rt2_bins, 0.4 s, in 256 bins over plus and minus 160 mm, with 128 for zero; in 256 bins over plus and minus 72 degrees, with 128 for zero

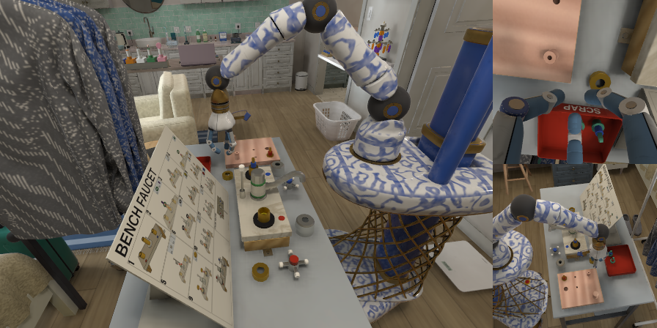R 578 -30 92, 1 0 -100, 24 97 0, 28, tips 0 -23 147, 19 11 146, -19 11 146. Base. Camera 446 729 536, 6 -83 -56, -100 -4 -4

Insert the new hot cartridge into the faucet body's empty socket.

0 61 103 127 128 128 122 203 128 128 128 128 128 128 128 128 128 128 128 128
